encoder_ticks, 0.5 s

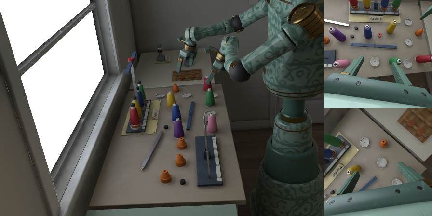R joints 46 44 -51 89 72 -104 -79, 527 -345 197, 28 -20 -94, -57 -82 0, 110. L joints 55 -1 -85 96 59 -112 -69, 395 -109 213, 50 -12 -86, -26 -97 -1, 78. Torso joints 491. Base. Camera 449 1618 936, 11 -89 -45, -99 -7 -11
2574,2545,1471,3063,2872,868,1151,110,2669,2032,1085,3139,2724,774,1267,78,491,0,0,2048

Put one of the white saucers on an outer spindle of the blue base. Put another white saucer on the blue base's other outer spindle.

2584,2560,1467,3089,2881,860,1167,110,2679,2031,1082,3155,2731,754,1286,78,441,0,0,2048
